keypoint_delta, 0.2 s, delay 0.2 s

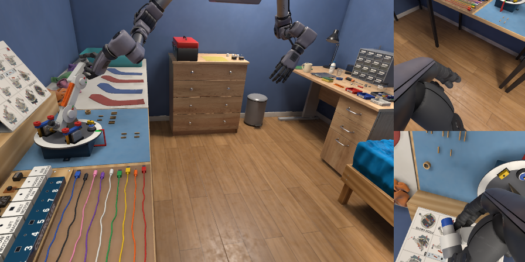R -471 249 1053, -97 -1 24, -4 99 -10, 39, tips 9 19 124, 22 65 125, 5 80 125, -12 43 56, -28 40 51. L 434 300 1294, -36 81 47, 39 -32 86, 96, tips 15 12 123, 26 -105 124, 5 -106 125, -16 -106 122, -40 -102 103. Base. Camera 568, 2 46 89, 100 -5 0

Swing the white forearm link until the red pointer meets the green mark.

R503527506504509514496472491t518541485i498482493m500479494r500500500l500499501 L500500499499500499499499499 B500500500
